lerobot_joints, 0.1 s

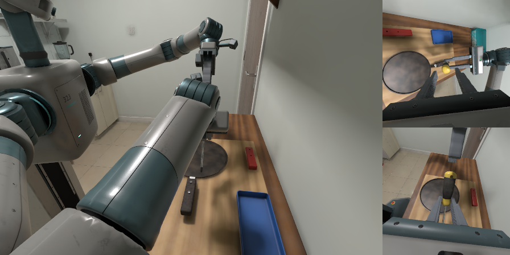R joints 89 61 -77 122 -72 58 -16, 545 -149 206, 18 68 -71, 97 -26 0, 26. L joints 102 25 -80 92 126 -70 53, 567 -66 300, -18 -64 -75, -19 -72 66, 58. Torso joints 604. Base. Camera 455 -623 505, 9 87 -49, 99 -12 -2
{"right_j1.pos": 89.4, "right_j2.pos": 60.7, "right_j3.pos": -76.6, "right_j4.pos": 121.6, "right_j5.pos": -72.3, "right_j6.pos": 57.6, "right_j7.pos": -15.9, "right_grip.pos": 21, "left_j1.pos": 101.8, "left_j2.pos": 25.2, "left_j3.pos": -80.1, "left_j4.pos": 91.9, "left_j5.pos": 125.9, "left_j6.pos": -70.4, "left_j7.pos": 52.8, "left_grip.pos": 45, "t1.pos": 603.9, "forward.pos": 0.0, "left.pos": 0.0, "turn_left.pos": 0.0}

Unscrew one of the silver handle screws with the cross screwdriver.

{"right_j1.pos": 89.1, "right_j2.pos": 60.8, "right_j3.pos": -76.7, "right_j4.pos": 121.6, "right_j5.pos": -72.5, "right_j6.pos": 57.4, "right_j7.pos": -16.1, "right_grip.pos": 0, "left_j1.pos": 101.0, "left_j2.pos": 24.7, "left_j3.pos": -81.4, "left_j4.pos": 93.3, "left_j5.pos": 124.9, "left_j6.pos": -67.7, "left_j7.pos": 53.1, "left_grip.pos": 45, "t1.pos": 606.5, "forward.pos": -0.1, "left.pos": -0.1, "turn_left.pos": 0.0}
